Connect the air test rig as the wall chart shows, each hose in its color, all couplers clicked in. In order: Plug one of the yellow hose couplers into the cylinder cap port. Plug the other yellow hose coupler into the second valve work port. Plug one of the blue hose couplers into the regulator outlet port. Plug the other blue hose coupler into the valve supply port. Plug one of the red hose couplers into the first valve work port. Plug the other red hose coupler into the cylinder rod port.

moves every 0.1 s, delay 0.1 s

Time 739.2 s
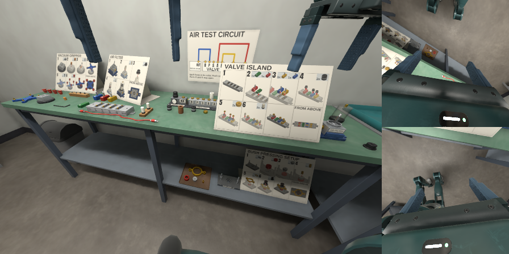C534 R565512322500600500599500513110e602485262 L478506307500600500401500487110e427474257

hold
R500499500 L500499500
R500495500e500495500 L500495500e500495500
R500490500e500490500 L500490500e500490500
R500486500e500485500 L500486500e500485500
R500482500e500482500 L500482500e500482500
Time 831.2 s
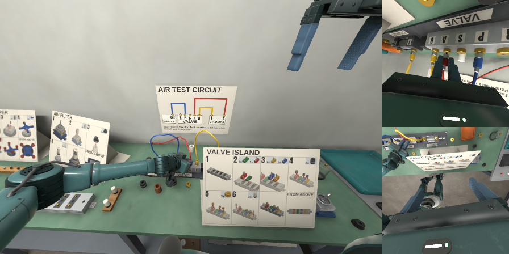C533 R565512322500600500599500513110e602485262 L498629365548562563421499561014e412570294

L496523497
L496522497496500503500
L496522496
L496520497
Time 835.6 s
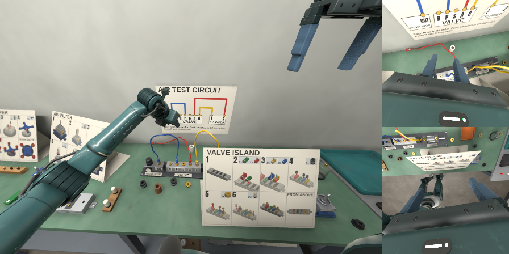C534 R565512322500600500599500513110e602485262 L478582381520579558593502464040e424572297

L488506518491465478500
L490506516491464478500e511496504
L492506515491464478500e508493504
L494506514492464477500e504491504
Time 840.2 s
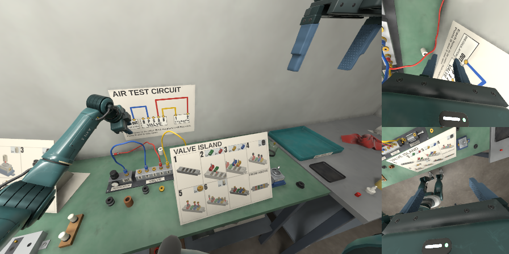C534 R565512322500600500599500513110e602485262 L422591382501584555469448580040e405576286

L474500486500495500500 B500501476
L474501485500495500500 B500500476
L475500485500495500500 B500500476
L476500484500496500500 B500501476
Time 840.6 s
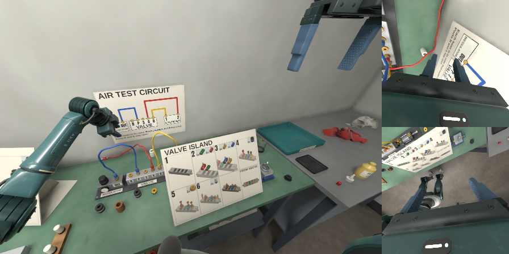C534 R565512322500600500599500513110e603485261 L409591375497584555462448577040e397578279

L474500484500495500500 B500501476
L474501483499495500500 B500501475
L475500483500495500500 B500501475
L476500482500495500500e489504483 B500500476
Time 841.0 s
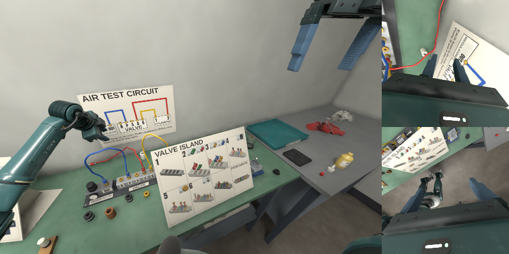C534 R565512322500600500599500513110e602485262 L399591369493584554457448574040e391579273

L477500482500495500500 B500500476
L477500482500495500500 B500501476
L477500481499495500500 B500501476
L477501481499496500500 B500500476
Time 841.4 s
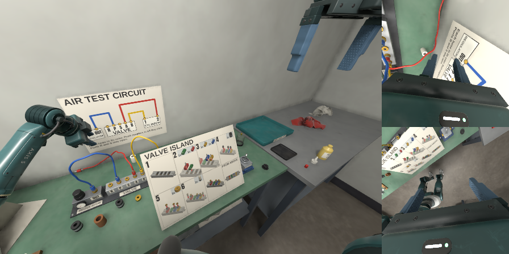C534 R565512322499600500599501513110e602485262 L388591361489583554452448570040e386580265

L479501481500496500500 B500500477
L480500481500495500500 B500501477
L480500481500495500500 B500501477
L480500481500496500500 B500501478
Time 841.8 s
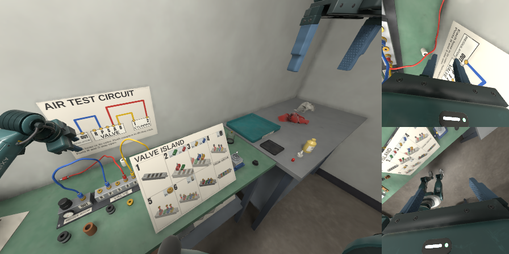C534 R565512322499600500599501513110e602485262 L378591352485584553447448567040e380580257

L481500481500496500500 B500500479
L482500481500495500500 B500500479
L483500481499496500500 B500501479
L484500481500496500500 B500501480
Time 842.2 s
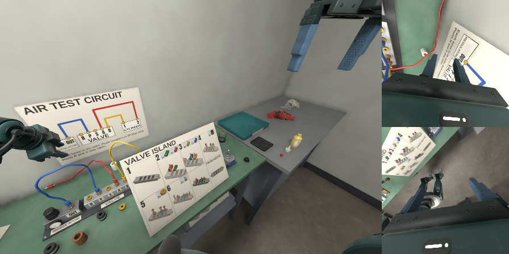C534 R565512322499600500599501513110e602485261 L369591342481584552442448563040e375578247

L484501482500496500500 B500500481
L486500483500496500500 B500500482
L487500483500496500500 B500501482
L487501483499497499500 B500501483
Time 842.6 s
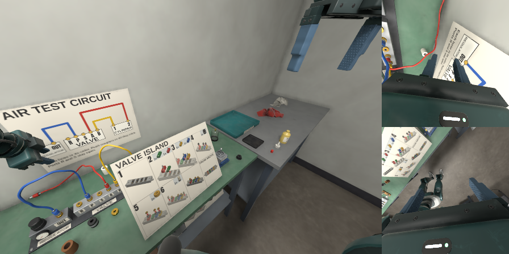C534 R565512322500600500599500513110e602485262 L363591335478583551439448560040e373577239

L487500484499497499500 B500500484
L488500485500497500500 B500500485
L490500486500497501500 B500500485
L491500487500497500500 B500500486
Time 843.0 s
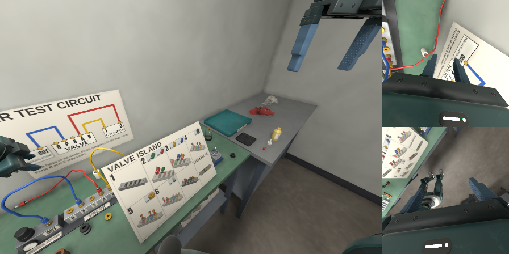C534 R565512322500600500599500513110e602485262 L358591328477584549436449557040e371575232

L491500487500497500500 B500501487
L492500488 B500501489
L492500489500498500500 B500500490
L493500490500498500500 B500500490
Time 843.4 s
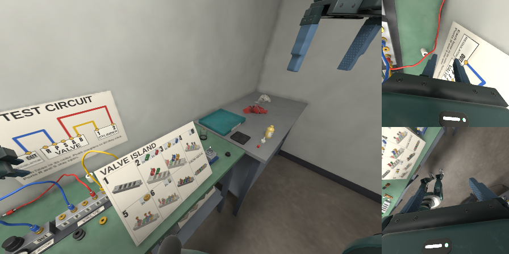C534 R565512322500600500599500513110e602485262 L354591323474584548434448554040e371574227

L495500491500498500500 B500500491
L495500492500498500500 B500500492
L495500493 B500500494
L497500495499499500500 B500500495
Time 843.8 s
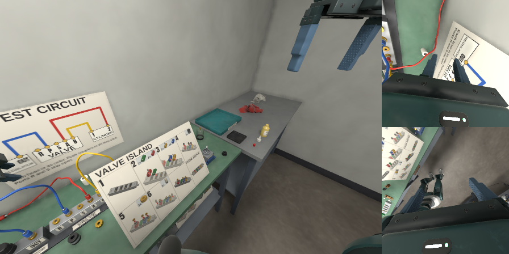C534 R565512322500600500599500513110e602485262 L351591318473584548432448552040e372576223

L498500496 B500500496
L497500497500499500500 B500500496
L498501498
L499500499
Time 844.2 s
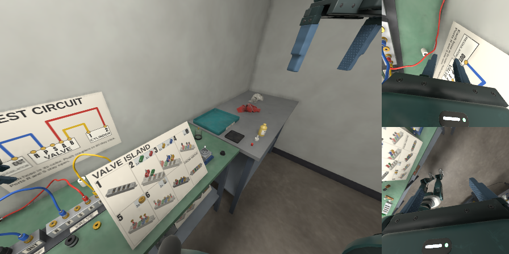C534 R565512322500600500599500513110e602485262 L350591317472584547431449551040e372576222

L500500499
hold
L500500500
hold
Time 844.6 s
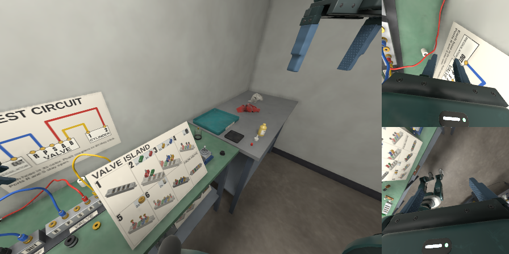C534 R565512322500600500599500513110e602485262 L350591316472584547431449551040e372576222

hold
L498504500
L496508501
L493517502501500499500
L490526503502500498500
L487535503504501498500
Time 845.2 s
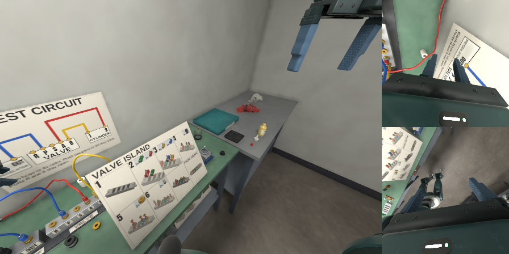C534 R565512322500600500599500513110e602485262 L347597317473584548431449551040e374580221

L486542502506503497500
L486545500508505495500
L487544499509505494500
L490537499509505495500
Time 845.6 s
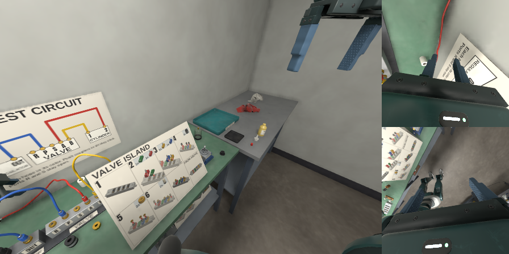C534 R565512322500600500599500513110e602485262 L342613318480581556430449550040e378587219

L493528499508505496500
L496518499506504497500
L498510499
L499505499501500499500
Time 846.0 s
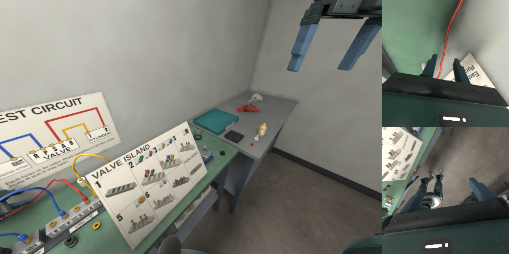C534 R565512322500600500599500513110e602485262 L339626317490575566430448549040e383593217

hold
hold
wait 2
L500501502501501500482
L500504504
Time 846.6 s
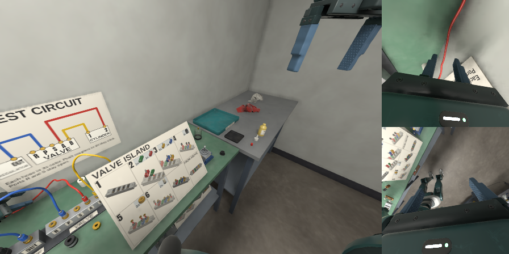C534 R565512322500600500599500513110e602485262 L338627317491574567430448549040e384594217

L499508506502502499500
L499510509503502498500
L499512511503502498500
L499513512502502499500
